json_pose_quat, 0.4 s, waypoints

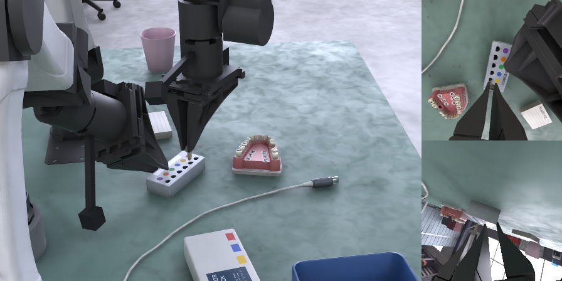R 192 127 886, 62 52 -59, -78 40 -47, 16. L 236 139 913, 0 0 -100, -79 62 1, 8. Camera 195 -675 1359, 8 87 -48, 99 -11 -3
{"right": {"position": [0.192, 0.127, 0.886], "rotation": [0.453, -0.548, 0.703, 0.016], "gripper": 0.016}, "left": {"position": [0.236, 0.139, 0.913], "rotation": [0.001, 0.438, -0.899, -0.002], "gripper": 0.008}}

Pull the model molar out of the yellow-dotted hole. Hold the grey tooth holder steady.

{"right": {"rotation": [0.453, -0.548, 0.703, 0.015], "gripper": 0.015}, "left": {"position": [0.235, 0.140, 0.918], "rotation": [0.003, 0.437, -0.899, -0.004], "gripper": 0.000}}
